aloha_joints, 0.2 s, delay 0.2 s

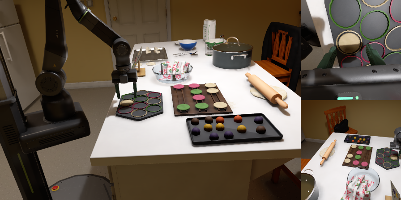R joints 15 22 113 0 45 -78, 363 -149 54, 0 0 -100, 89 -45 0, 68. Torso joints 441. Base. Camera 55 -1146 503, 36 83 -42, 90 -42 -7
[0.262, 0.385, 1.980, -0.004, 0.780, -1.367, 0.62, 0.441, 0.000, 0.000, 0.000]

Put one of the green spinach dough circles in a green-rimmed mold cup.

[0.369, 0.475, 1.715, -0.004, 0.956, -1.474, 0.62, 0.441, 0.000, 0.000, 0.000]
